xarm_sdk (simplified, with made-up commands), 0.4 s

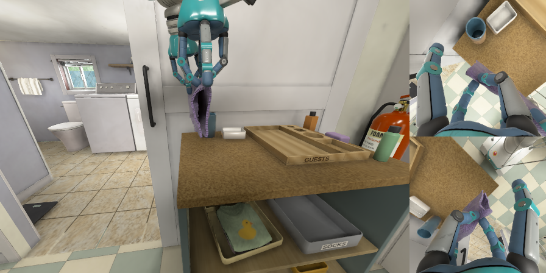R 453 -6 217, 0 -2 -100, -5 100 -2, 3, tips 0 -5 121, 76 0 122, 0 11 121, -83 0 119. L 639 38 220, 30 -13 -94, 3 -99 14, 1, tips 0 9 121, 75 0 122, 0 -6 119, -75 0 122. Base. Head -1 20. Camera 170 -2 208, 94 -2 -34, -2 -100 0
right.set_servo_cartesian([453.0, -5.5, 217.2, -179.1, 0.1, -177.2])
right.set_gripper_position(18)
right.move_thumb(0.0, -5.1, 121.0)
right.move_index(75.9, 0.0, 121.6)
right.move_middle(0.0, 11.1, 120.8)
right.move_ring(-82.8, 0.0, 118.9)
left.set_servo_cartesian([639.3, 38.3, 219.5, 171.3, -17.2, 4.5])
left.set_gripper_position(6)
left.move_thumb(0.0, 8.8, 121.0)
left.move_index(75.5, 0.0, 121.8)
left.move_middle(0.0, -5.5, 119.2)
left.move_ring(-75.1, 0.0, 121.8)
base.move(0.0, 0.0, 0.0)
head.move(-1.1, 20.0)

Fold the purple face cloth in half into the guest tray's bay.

right.set_servo_cartesian([452.8, -4.8, 243.7, -179.0, 0.0, -177.2])
right.set_gripper_position(0)
right.move_thumb(0.0, 6.9, 113.1)
right.move_index(75.5, 0.0, 121.8)
right.move_middle(0.0, -6.3, 110.0)
right.move_ring(-85.3, 0.0, 117.0)
left.set_servo_cartesian([639.6, 38.0, 246.4, 170.7, -18.1, 4.6])
left.set_gripper_position(0)
left.move_thumb(0.0, -2.0, 114.6)
left.move_index(76.1, 0.0, 121.7)
left.move_middle(0.0, 9.4, 109.3)
left.move_ring(-75.2, 0.0, 121.8)
